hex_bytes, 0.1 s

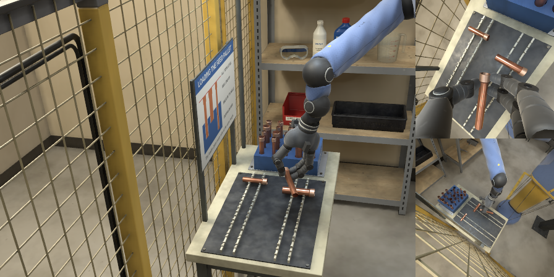R 205 830 1343, -29 94 16, 95 26 18, 14, tips 0 -20 176, 15 19 178, -15 15 178. Base. Camera 976, -3 46 89, 100 7 0

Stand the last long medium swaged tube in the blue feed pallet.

8B182C7B88787BFA0DFFA800800800800800800800800800800800800
